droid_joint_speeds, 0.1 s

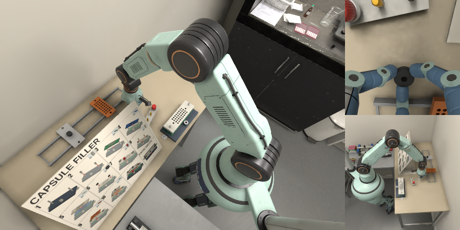R joints 45 38 101 8 36 -68, 349 -368 43, 1 0 -100, 96 29 1, 21, tips 0 -16 146, 17 9 146, -17 10 146. Torso joints 303. Base. Camera 335 93 812, -19 -45 -87, -98 17 13

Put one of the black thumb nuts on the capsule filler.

[0.20, -0.51, 0.32, 0.00, 0.20, -0.93, 0.96, 0.000, 0.000, 0.000, 0.000, 0.000, 0.000, 0.000, 0.000, 0.000, 0.000, 0.000, 0.000, 0.00]
